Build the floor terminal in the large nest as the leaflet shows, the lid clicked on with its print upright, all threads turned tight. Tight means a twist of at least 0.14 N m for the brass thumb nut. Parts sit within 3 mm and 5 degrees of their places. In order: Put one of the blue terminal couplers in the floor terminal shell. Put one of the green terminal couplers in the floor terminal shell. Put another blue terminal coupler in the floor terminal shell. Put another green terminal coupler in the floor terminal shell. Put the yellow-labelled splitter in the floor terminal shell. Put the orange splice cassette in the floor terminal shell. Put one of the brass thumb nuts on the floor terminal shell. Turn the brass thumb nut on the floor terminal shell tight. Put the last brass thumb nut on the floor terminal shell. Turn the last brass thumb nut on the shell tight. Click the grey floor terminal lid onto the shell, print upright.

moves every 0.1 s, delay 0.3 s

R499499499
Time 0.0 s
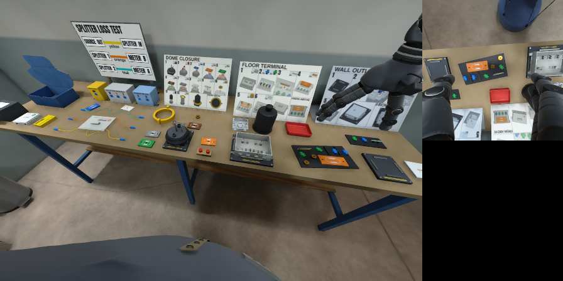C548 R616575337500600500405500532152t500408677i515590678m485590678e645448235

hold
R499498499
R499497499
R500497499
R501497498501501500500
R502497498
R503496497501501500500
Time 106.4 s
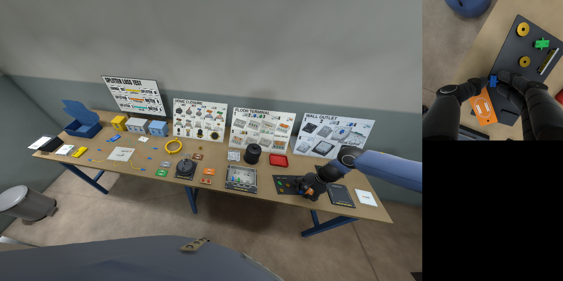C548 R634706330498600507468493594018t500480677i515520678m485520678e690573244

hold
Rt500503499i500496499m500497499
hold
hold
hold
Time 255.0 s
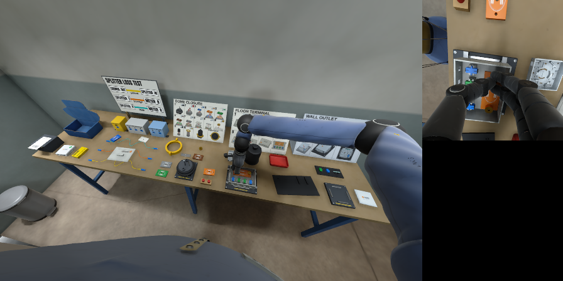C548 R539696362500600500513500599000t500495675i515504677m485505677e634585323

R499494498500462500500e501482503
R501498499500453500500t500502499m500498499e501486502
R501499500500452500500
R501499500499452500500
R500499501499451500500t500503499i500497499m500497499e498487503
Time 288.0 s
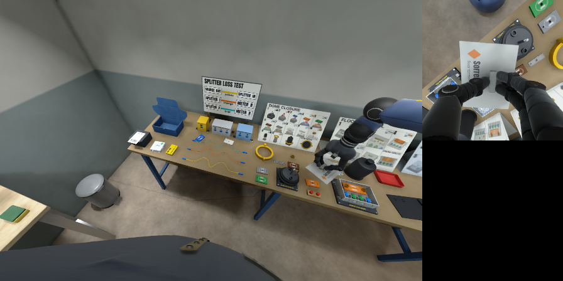C548 R657667349500600500452500587011t500483675i515517677m485516678e687540254

R544505485500519499500e506509481
R544506485500519499500e505507483
R543511484500519499500e504510486
R543513485500519499500e503512488
R542516486500518499500e502511492
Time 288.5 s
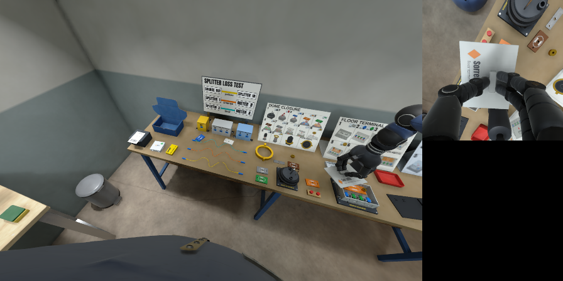C548 R682670341500600500485500599011t500483675i515517677m485516678e691544241

R539521485500518499500e501514495
R533523489501516499500e501512499
R525528491501512499500
R515526494500507499500
R505523496
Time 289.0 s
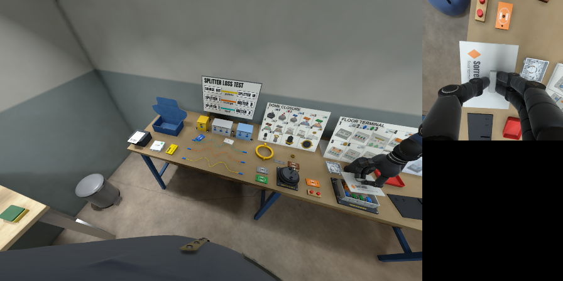C548 R705677333499600499520501598011t500483675i515517677m485516678e692547235

R500511499
hold
hold
hold
hold
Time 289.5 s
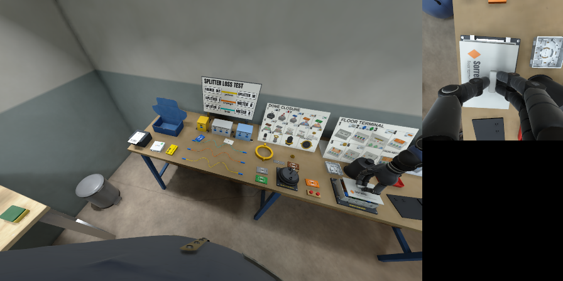C548 R713692331499600499531501595011t500483675i515517677m485516678e692554237

hold
R498498500
R497498500
R497498500
hold
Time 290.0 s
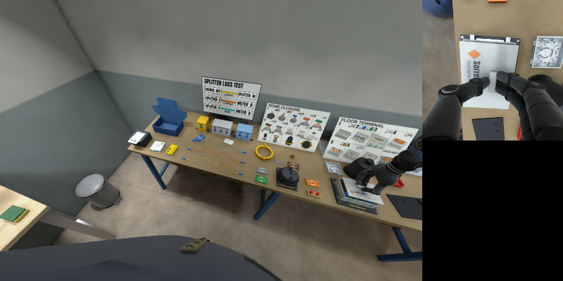C548 R713692331500600500531500595011t500483675i515517677m485516678e692554237

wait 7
R499497499
hold
hold
hold
hold
hold
hold
R496503499501500500500
R494507499502500501500
R495505499
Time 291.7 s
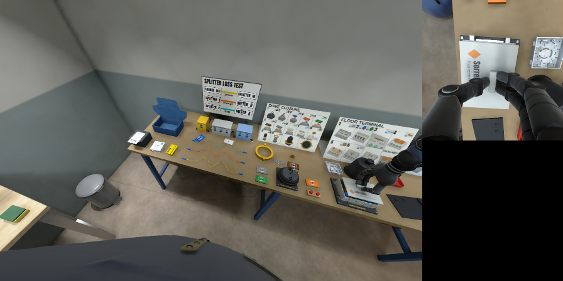C548 R713691331500600500531500595011t500483675i515517677m485516678e692554237

hold
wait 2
R499499499
R499500499
R499501499
R498502500
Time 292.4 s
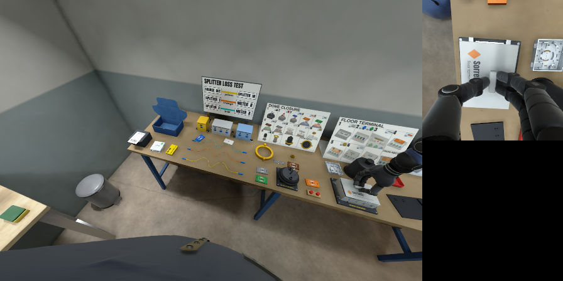C548 R712694331499600501531499595011t500483675i515517677m485516678e692556236

R498502499
R498503499
R499504499
R499506499
R499508499
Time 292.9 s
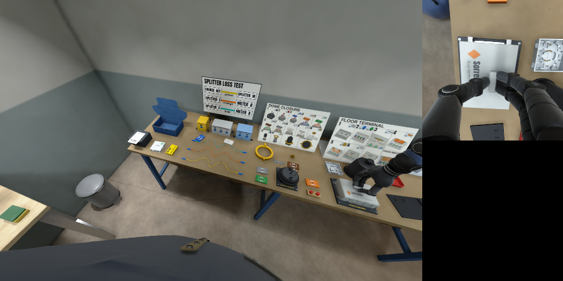C548 R712696331499600501531499595011t500483675i515517677m485516677e692556236

R499510499
hold
hold
R499505498500500500500
R499500498
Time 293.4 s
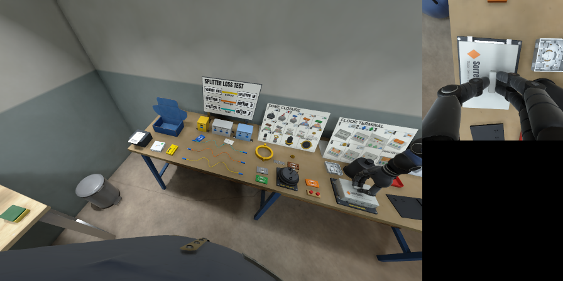C548 R713696332499600501531499595011t500483675i515516677m485516677e693557238

R499497498
R498494499e500497502
R498493499
R498493499
R498493499
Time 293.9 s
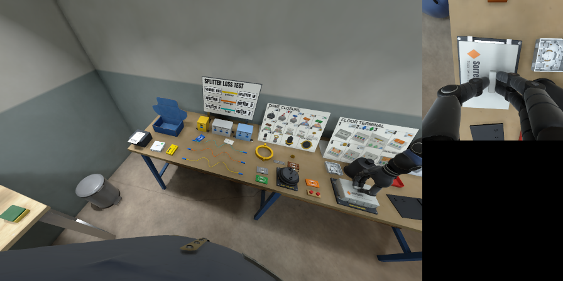C548 R712696331499600501531499595011t500482675i515516677m485516677e693557237

Ri500490496m500489496
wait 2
R498497499t500506498i500494498m500494498
R498499499t500499500i500501500m500501500
Rt500498500i500502500m500502500
Rt500497500i500503500m500503500
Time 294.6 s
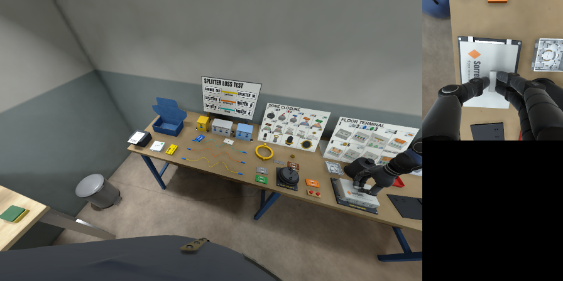C548 R711695331499600501531499595011t500483675i515517678m485517678e692555236

Rt500497500i500503500m500503500
Rt500494500i500506500m500507500
Rt500494501
Ri500504500
hold
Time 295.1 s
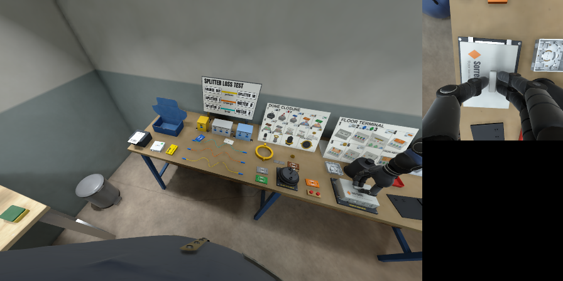C548 R712695331499600501531499595018t500480676i515520678m485520678e692556236

R499492499t500499500
R499482500t500499500
R499471500
R498462499
R498457499
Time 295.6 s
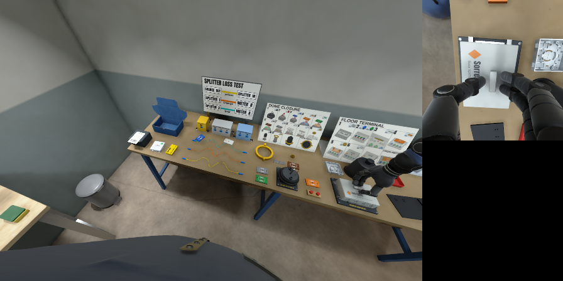C548 R712694331499600501531499595029t500474677i515525678m485526678e692555236

R498457499
R499463500
R499471500
R499482499
hold
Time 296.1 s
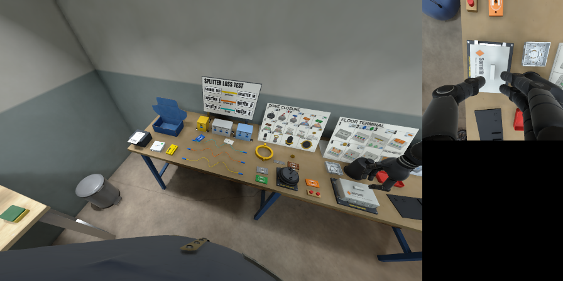C548 R712676331500600502531498595030t500473677i515525678m485526678e693549230

hold
hold
hold
hold
hold
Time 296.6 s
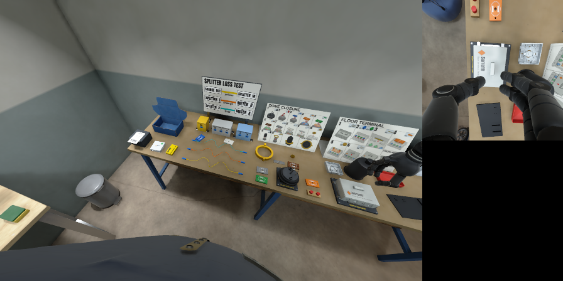C548 R712668331499600501531499595030t500473677i515525678m485526678e693547228

hold
hold
hold
hold
hold
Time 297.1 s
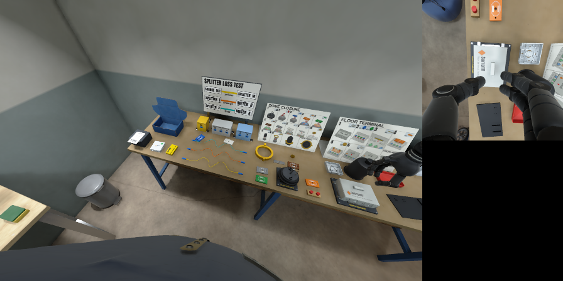C548 R712668331499600501531499595030t500473677i515525678m485526678e693547229

hold
hold
hold
hold
hold
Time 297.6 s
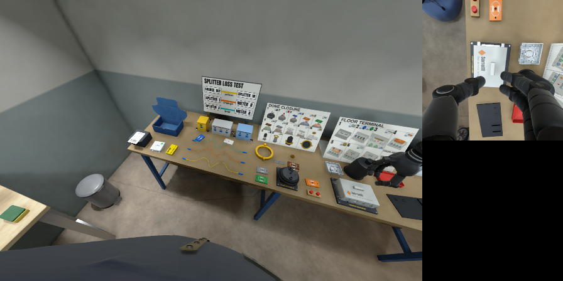C548 R712668331499600501531499595030t500473677i515525678m485526678e693547229

done
